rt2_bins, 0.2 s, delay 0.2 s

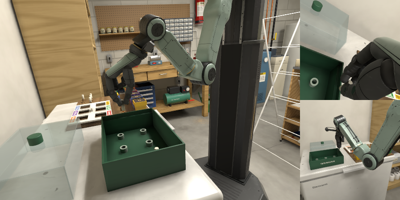R 610 -93 126, 0 0 -100, 72 -69 0, 1, tips 20 45 148, 31 64 150, 8 66 150, -14 50 71. Base. Camera 915 393 297, -63 -71 -30, -73 68 -8

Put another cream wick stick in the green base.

0 131 164 121 128 128 127 255 128 128 128 128 128 128 128 128 128 128 128 128 128 128 128
